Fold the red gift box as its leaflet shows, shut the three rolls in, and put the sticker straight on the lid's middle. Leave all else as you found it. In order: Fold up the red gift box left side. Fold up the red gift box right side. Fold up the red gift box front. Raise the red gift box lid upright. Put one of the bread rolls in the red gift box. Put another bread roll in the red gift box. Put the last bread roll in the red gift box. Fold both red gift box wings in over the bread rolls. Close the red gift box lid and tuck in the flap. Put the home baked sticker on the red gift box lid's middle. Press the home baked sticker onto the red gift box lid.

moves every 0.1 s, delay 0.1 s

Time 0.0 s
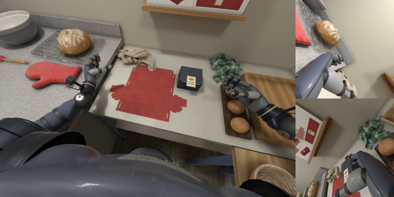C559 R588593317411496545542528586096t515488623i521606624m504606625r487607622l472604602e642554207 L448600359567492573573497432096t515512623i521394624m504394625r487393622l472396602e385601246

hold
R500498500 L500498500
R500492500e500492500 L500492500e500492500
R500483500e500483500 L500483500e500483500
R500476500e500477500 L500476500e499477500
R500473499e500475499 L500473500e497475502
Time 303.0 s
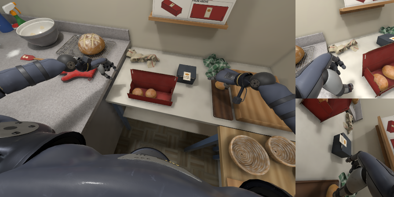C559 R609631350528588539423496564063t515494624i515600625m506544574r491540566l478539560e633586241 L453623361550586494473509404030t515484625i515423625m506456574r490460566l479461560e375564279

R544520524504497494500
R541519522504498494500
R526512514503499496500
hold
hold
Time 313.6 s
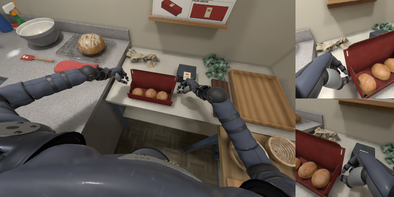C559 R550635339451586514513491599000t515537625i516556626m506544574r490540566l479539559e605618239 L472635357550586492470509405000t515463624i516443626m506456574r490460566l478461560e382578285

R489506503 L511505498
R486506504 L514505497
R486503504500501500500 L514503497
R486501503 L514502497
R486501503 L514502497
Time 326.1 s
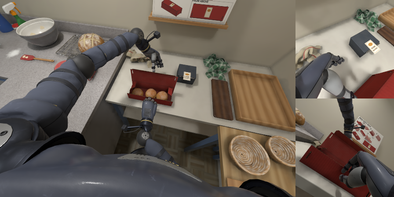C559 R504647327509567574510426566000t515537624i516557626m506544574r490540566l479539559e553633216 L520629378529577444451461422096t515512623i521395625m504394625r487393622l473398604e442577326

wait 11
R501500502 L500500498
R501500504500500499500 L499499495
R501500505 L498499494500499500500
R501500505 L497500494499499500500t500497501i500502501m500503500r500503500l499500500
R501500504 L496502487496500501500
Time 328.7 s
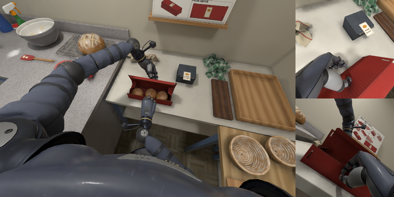C559 R503649330510567574509426566000t515537624i517553624m506544574r490540566l479539559e555633221 L513635359526565429453444431045t518474624i521416627m504412625r487410622l473409609e431582322

R499507502i499508502 L494509492499500501500t496524498i500503499m500505500r500505500l500504500
R499507503500500500500i499509502 L494510493499501501500t495514498l500504500
R500507504 L494511495t493504499m500504500
R500507503i498510502 L494512497499500500500t492496500
R499507503i498509502 L493514497t495486502i500506500m499503500
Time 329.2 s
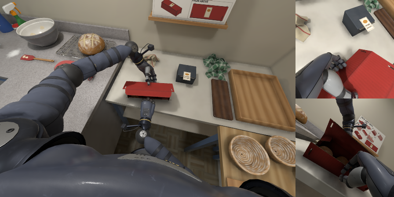C559 R502653330510567574509425566000t515537624i516555625m506544574r490540566l479539559e554633222 L510638356525563427454442433075t519506622i521417625m505415625r488416622l472415609e428584320

R499505502 L494511498t498470501i500513499m499507499
R500503502i499506501 L496507499502501500500t501458497i499518498m500512498
R501502501 L498505498504500500500t501464495i499512498
L500504497504500499500t500479496i500515498m500511499r500513500l500513500
Ri499504501 L499503497503500499500t498495499m500510500r500519500l500518500
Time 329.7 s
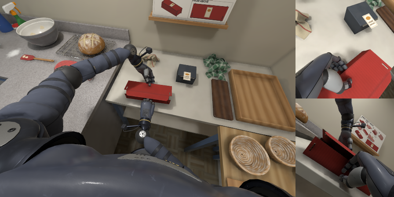C559 R502655330510567574509425566000t515537624i516558626m506544574r490540566l479539559e554633223 L509641356526565428454443432028t519469622i520427625m505424624r488417622l472415609e427585319

Lt497505501i500510499m500508500r500517500l500516500
Lt496509502i500505500m500505500
Lr500502499
Lt496507501m500501500r500502499
Lt496506501i500501500
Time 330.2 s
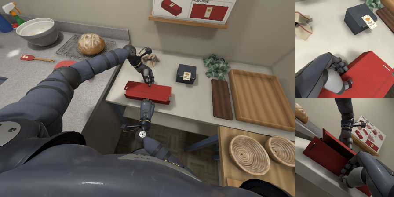C559 R502655330509567574509425566000t515537624i516556625m506544574r490540566l479539559e554633223 L508641356526566430453445431028t519475624i521433625m504430625r487433622l472434609e426586319

Lt497508500i500496500m500497500r500497500l500495501
Lt497511501i500488501m499490501r500493501l500488501
Lt497513500i500484500m500489500r500487501l499481500
Ri499506502 L500502498500499500500t497511500i500486500m500488500r501489500l501486499
Lt497509500i500491499r501491499l501492499
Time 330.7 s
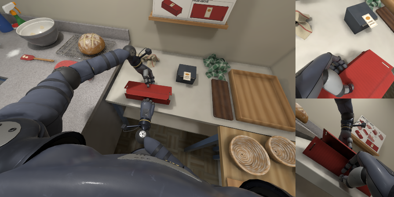C559 R502655330510567574509426566000t515537624i516557626m506544574r490540566l479539559e554633223 L508642355526566429454445431053t517488624i521419626m504420625r487423623l471418610e426586318

Ri499505501 L500501500501499500500i500497500m500496500r500492499l501496499
L499500500t498504500
Lt498502500i500501500r499497500
Ri499503501 L499500500501499500500t498501500
Lt498500500
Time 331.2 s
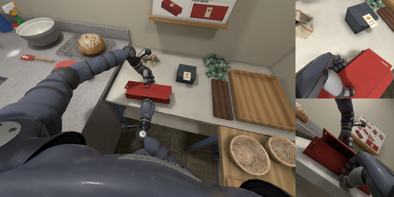C559 R502655330510567574509426566000t515537624i516558626m506544574r490540566l479539559e554633223 L508642355527566430455445430066t515495624i521414625m504414625r487414622l473412609e425586318

Lt498499500
Ri500502500 L500500499500499500500t498498500
hold
L500500499501499499500t498497500
Ri500501500
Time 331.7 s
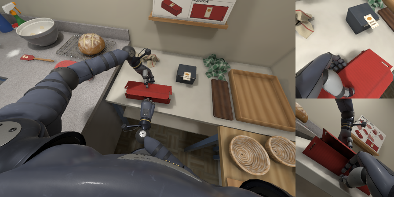C559 R502655330510567574509426566000t515537624i516558626m506544574r490540566l479539559e554633223 L508641355528567431456445429065t515494624i521414625m504414625r487413622l473412609e424586318

L500501500t499497500
Lt499497500
Ri500499500
R499500498 Lt499496500
R498498487499497500500i500498500
R497496476498495500500
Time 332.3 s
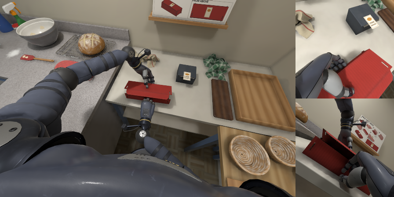C559 R502655330510567574509426566000t515537624i516558626m506544574r490540566l479539559e554633223 L508642355529567432456446428064t515494624i521414625m504414625r487413622l473412609e423586317

R498492474495496501500 Lt499495500
R498488479492498501500
R498485488487499501500
R498483496484500501500 Lt500496500
R500481501484500501500e488499506
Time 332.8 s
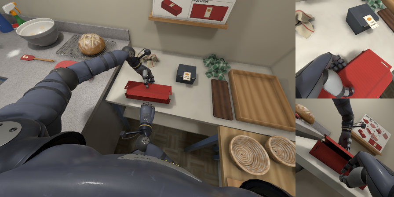C559 R500650319505576565506435576000t515537624i516556626m506544574r490540566l479539559e555633213 L508642355529567432456446428063t514492624i521414625m504414625r487413622l473412609e423586318

R501482503484500501500e495501520 Lt500496500
R502484506483500501500e496502529
R501485508482500501500e493501534
R501485510482500501500e493498538 L500500500t500497500
R500487510484500501500e493496538
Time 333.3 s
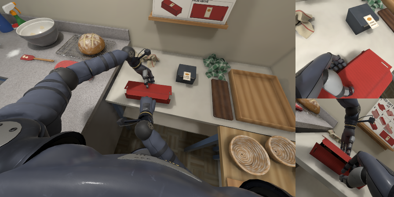C559 R501642320503592539507461592000t515537624i516556626m506544574r490540566l479539559e550633223 L508642355529567432456446428062t515491624i521414625m504414625r487413622l473412609e423586317

R500492506490500501500e496497524
hold
R501499500
Lt499498500
hold
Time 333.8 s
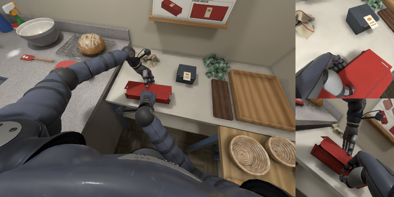C559 R501639322502597524507476597000t515537624i516556626m506544574r490540566l479539559e549632233 L508642355529567432456446428062t515491624i521414625m504414625r487413622l473412609e423586317

R500500500
R500500502 Lt499499500
R501499506e505500509 L500500499500499500500t499499500
R502499508e509499514
R502500509501500500500e510499513 L501501500499499500500t499500500
R502502507502500500500e510499510 L501501500498499501500
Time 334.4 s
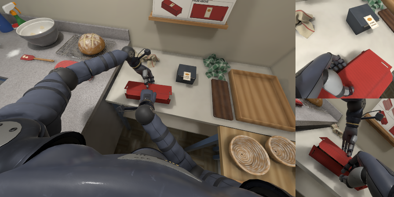C559 R501638324502597525507475597000t515537624i516556626m506544574r490540566l479539559e550631236 L508641355529567432456446428061t515491624i521414625m504414625r487413622l473412609e423586317

R502502506503499500500e512500508 L500500499497499501500
R501501506504500500500i500502500e512500507 L500499500497500500500
R501501506505500500500e512499507 L501500500497500500500
R501502506505500500500i499505501e510499505 L501500501497500501500t500501500
R502502507504500499500i499507502 L500500501497500501500
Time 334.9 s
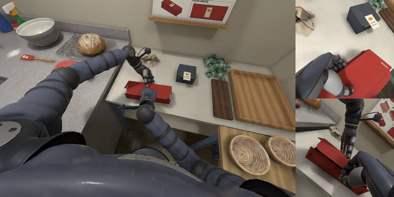C559 R502639328502595530507470595000t515537624i517552624m506544574r490540566l479539559e556631241 L508641355529563428457442431062t514491624i521414625m504414625r487413622l473412609e425586318

R502502507504500499500i498508502 L500500500497500500500
R502501507505500500500i498509502 L500501500497500500500t500501500m500501500
R502500508505500500500i498509502 L500501499497500501500m500502500
R502500508504500500500i498511503 L501501499497500501500t499501500
R502500509504500500500i498512503 L501502499497500500500
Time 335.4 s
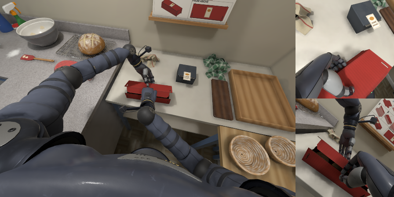C559 R502640331503593538506462592000t515537624i517552624m506544574r490540566l479539559e559631241 L508640356529559425458437434063t516491624i521414625m504413625r487413622l473412609e428586319

R502500509503501500500i498513503 L500502499497500500500m500503500
R502499507503501500500i498513503 Lt498501500
R501498505i498512503 Lm499504500
hold
hold
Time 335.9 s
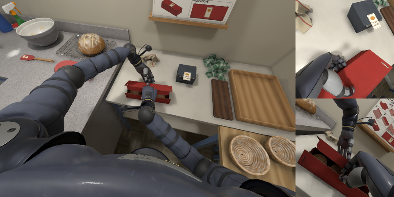C559 R503640334503591542507458590000t515537624i516557625m506544574r490540566l479539559e560631242 L508640356529556423458434437064t516492624i521414625m504413625r487413622l473412609e429586320

Lt497500500m500504500
R501499501 L500502498
L500502497502500500500
R501500500499500500500i499507502 L500502496505500500500t497499500e491498498
L499503495507500499500e487498497
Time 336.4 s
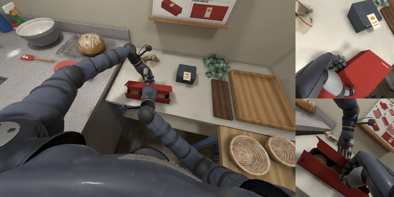C559 R503640334503591542507458590000t515537624i516558626m506544574r490540566l479539559e560631242 L508640356529557423458435436064t516493624i521414625m504414626r487413622l473412609e429586320

R500500500499500500500i499506501 L499504495508500499500t496499500
R500500500499500500500 L499505495508500499500t496498500
R500499500498500500500 L499505494508501499500m500499500
R500498500 L499505494508500499500m500498500
R500497500499500500500m500500501 L499506494507500499500t495498500
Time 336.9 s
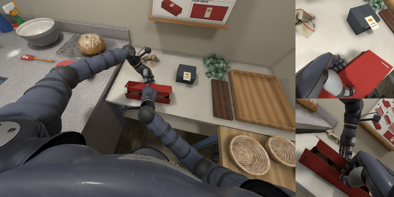C559 R503641333503592539507461592000t515537624i516555625m506544574r490540566l479539559e559631242 L508640356529566431457444429062t517493624i521414625m504417625r487413622l473412609e424585318

R500496500498500500500 L499507494507500499500m500498500
Ri498510502 L499508493507500499500t494497500
R500495501499500501500e500499506 L499508493507500499500
R500494501499500501500i498512502e502498509 L499509493506500499500t493497500
R500493501499500500500e502498509 L500509493505500499500t492496499
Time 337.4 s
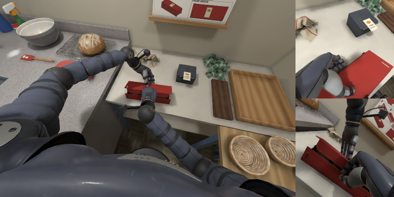C559 R503642332503594535507465593000t515537624i516554625m506543575r490540566l479539559e559631242 L508640355531572438456453423064t517493624i521414625m504414625r487413622l473412609e419585317

Ri498512502e500498506
hold
Ri498512502m500500499 Lt491495500
hold
R500494503 L499510495499500501500t490495500
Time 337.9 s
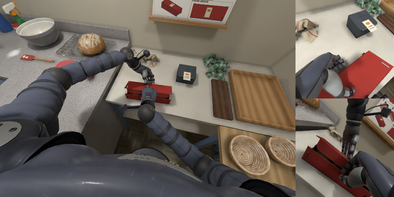C559 R503642332503594533507467594000t515537624i516556625m506544575r490540566l479539559e560630244 L508640355532573440456455422064t517493624i521414625m504414625r487413622l473412609e418585316

R500494502503500500500 L499510497493500502500t490494500
R500495501505500500500i498512503 L500508499490500502500
R501496500506500500500 L500506500490500502500t490495500
R501497499507500500500 L500505501492500501500
R500498496508500499500 L499504501495500501500
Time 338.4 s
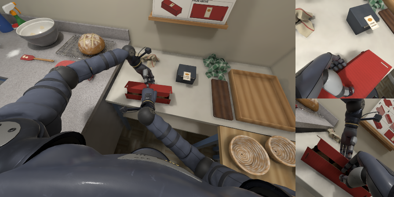C559 R503642331503592539506461592000t515537624i516560627m506544574r490540566l479539559e561631242 L508640355530564429458442431063t515492625i521414625m504414625r487413622l473412609e424585318

R499499494510500499500i498507501
R499499493511500499500i499506501 L498503499500500500500
R499499494509500500500i499505500
R500499497i499504500 Lt494496499
Ri499503500 Lt498499499i500501500r500503500l500502500
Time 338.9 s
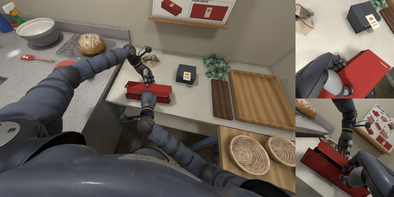C559 R502641329503585553506447585000t515537624i515560626m506544574r490540566l479539559e564632237 L508640355529561426458439433062t512491625i521414625m504414625r487413622l473412609e426585319

Ri499503501 Lt502496500i500503500m500502500r500506500l500505500
Ri499502501 Lt503495500i500504500
Lt502496500m500503500r500504500l500504500
R501498500501500500500i499501500 Lt501497500m500502500r500501500
R501496499502500500500i500501500 L500501499500499500500t500499500i500501500
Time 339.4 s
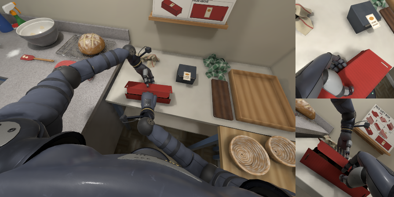C559 R502641329503585553506447585000t515537624i516559626m506544574r490540566l479539559e564632237 L508641355529561426458439433060t515490624i521416625m504415625r487418622l473418609e426585319

R500495499503499500500 Lt500499500
R500495500503499499500 Li500501500l500501500
R500495501503500499500i499502500 Lt499500500i500499500m500499500r500496500l500499500
R500496503502500500500 Lt499500500l500493500
R501497504502500500500i499504501 L501502498i500498500
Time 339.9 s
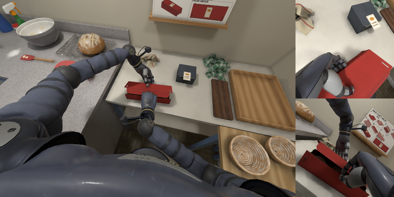C559 R502639328504582557505443582000t515537624i516555625m506544574r490540566l479539559e565632236 L508641355530561426459439433060t516491624i521417625m504415625r487416622l472418609e426585319

R501499505502500500500i499506501 L501502498501500500500t499501500l501498500
R501501506502500500500 L501503498502500500500l500499500
R501502506502500500500i498510503 L500503497503499499500t499502500
R501503506502500500500 L500503496503499499500
R501503505502500500500i498512504e503499505 L500504495504500500500
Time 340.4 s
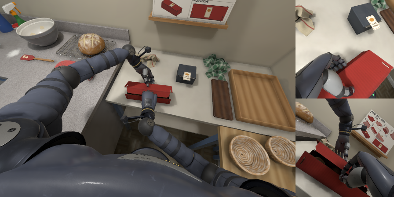C559 R503639331504581559504441580000t515537624i517551624m506544574r490540566l479539559e566632237 L508640356531562428459440431062t516492624i521415625m504414625r487414622l472412609e425585319

R501503504503500500500i498513503 L500504495506500500500t498501500
R501502504i498513503 L500504495505500499500
Ri497514503 Lt497499500
Lt496499500
Ri497514503 L500505497
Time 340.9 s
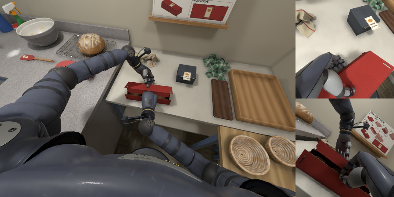C559 R503641332504579561504439579000t515537624i516554625m506544574r490540566l479539559e567632238 L508640355531566431458444428064t517493624i521415625m504414625r487414622l472411609e423585318

Lt495498500
Ri498514503
Lt494497500
hold
Ri498513502 Lt493496500
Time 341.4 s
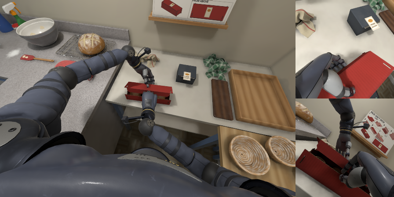C559 R503642332504579561504439579000t515537624i516556626m506544574r490540566l479539559e567632238 L508640355531565431458444428064t517494624i521415625m504414625r487414622l472411609e423585318

L500505496502500500500
Lt493495500
R500497501499500500500 L499505497498500501500t493495500
R500497500497500501500 L499505497493500501500t493495500
R500497501495501501500 L500504498491500501500
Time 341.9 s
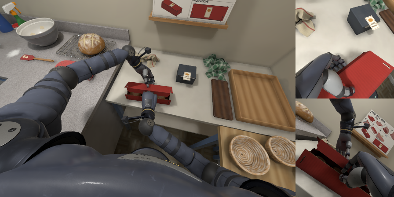C559 R503642332504580560504440580000t515537624i516558626m506544574r490540566l479539559e567632238 L508640355530563429459442430063t516492624i521415625m504414625r487414622l472411609e424585318

R501498501493501501500 L499503499492501501500t493496500
R501498502490501500500i498509501 L499502500494501501500
R501498503488500500500i499506501 L499502500496500501500
R501497504487500501500i499504501 Lt496499500m500501500
R501497504487500501500i499503501 Lt498500500
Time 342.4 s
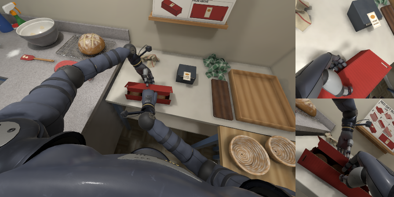C559 R503641331503589545505454589001t515537624i515562627m506544574r490540566l479539559e564631240 L508640355529554421460432438060t511489625i521415625m504413625r487414622l472411609e429585320

R501497503489500501500i499502500 L499502498501500500500t499500500m500502500
R500498501493500500500i499502500 L499502498502500500500t500501499
R500498500i499501500 L500502497504500499500t501502499
R500498500i499502500m500500501 L500502497504500499500m500502500
R500498499502500500500 L500502496505500499500t502502500
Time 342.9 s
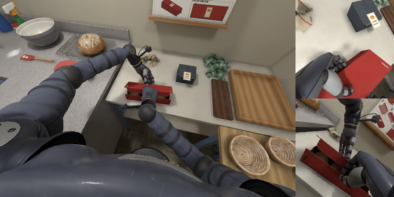C559 R503640331502594533506467594000t515537624i516558626m506543574r490540566l479539559e560630243 L508640354530557423459435436061t512490624i521415625m504415625r487414622l472411609e428585319

R500498498504500500500 L500502496505500499500e491498498
R500499498506500500500i499505501 L500503496506500499500m500499500
R500499499507500500500 L500503496506500499500t501500500
R499500499505500500500i499506502 L500503496505500500500
R499499500 Lt499499501
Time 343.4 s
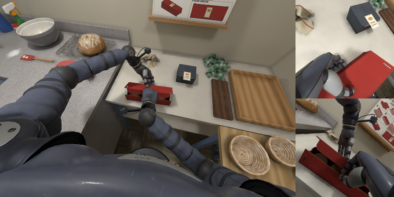C559 R503640330503591541506459591000t515537624i516554624m506543575r490540566l479539559e562631241 L508640354530563429458441431064t516493624i521415625m504414625r487414622l472411609e424585318

R499498501501500500500i498508502
Lt499498501
Ri498509502
Lt499497500
R499499499502500500500i498510503e504500501 L500503497499500500500
R499501494504500500500 L500503496496501500500t498497500
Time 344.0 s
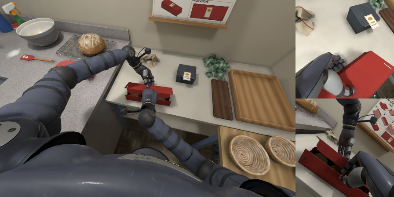C559 R503640330503591542506458591000t515537624i516554625m506543575r490540566l479539559e562631240 L508640354530564429458442430064t516493625i521415625m504414625r487414622l472411609e423585318

R499501490506501500500i498509502 L500503497495501501500t498497500
R499501487508501500500 L500502497496500501500
R499498487509501499500 L500501498497500500500
R498495488509500499500i499503501
R498492492508500499500i500501500 Lt498500499
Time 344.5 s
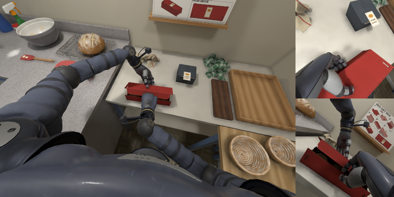C559 R503640325504586552507448585001t515537624i515562627m506543575r490540566l479539559e564632235 L508641353529558424458436435061t515490625i521415625m504414625r487414622l472411609e426585319

R499491496507500499500i500499500
R500491501506500500500i500498499 Lt499501499
R501493505505500500500i500499499
R501496508504500500500i500500499
R502500510503500500500 Lt498500501
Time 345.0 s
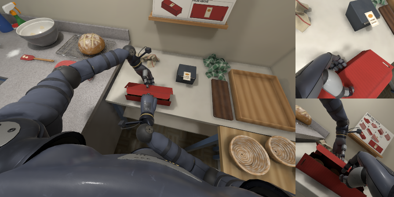C559 R502636325505578562506438578000t515537624i516556625m506543575r490540566l479539559e566632233 L508640353529558424458436436062t515491624i521415625m504414625r487414622l472411609e426585319

R502503511i499505502
R502505511 L500502498501500500500t498501501
R501506510i498510504 L500503497t497501500
R501506508i498512504 L500503496502500500500
R501504506i497513504 Lt497501500
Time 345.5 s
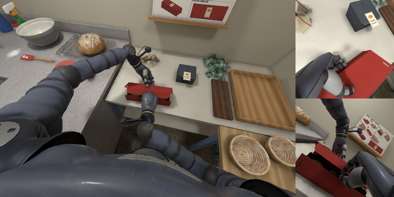C559 R503638329505577564506436577000t515536625i517550624m506543575r490540566l479539559e566632235 L508640354529558424458436435062t516491625i521415625m504414625r487414622l472411609e426585319

Ri497514503
Ri498514503
Ri498513502 Lt496500500
Ri498513502
Ri498513502
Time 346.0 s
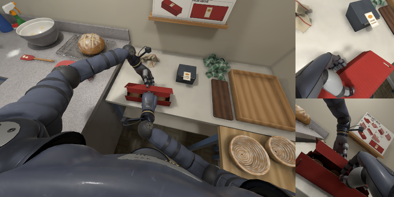C559 R503639330505577564506436577000t515537624i516554625m506543575r490540566l479539559e567632236 L508640353529559424458437435063t516493625i521415625m504414625r487414622l472411609e425585319

Ri498513502
Lt495498500
hold
Ri498512503
R500500497500500500500 L500504496
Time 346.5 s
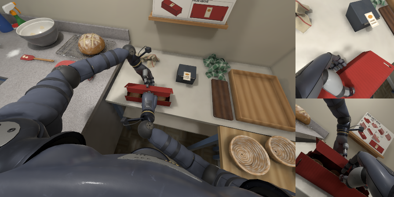C559 R503639330505577564506436577000t515537624i516556625m506543575r490540566l479539559e567632236 L508640353529559424458437435064t516493625i521415625m504414625r487414622l472411609e426585319

R499503491498500500500i498512503e502500497 L499504495502500500500t495497499
R498504486 L499504494503500500500
R498502484498500500500 L499503494504500499500t495496499
R498498485i499506501 L499503496504500499500
R498494488i499504500 L499503497504500499500
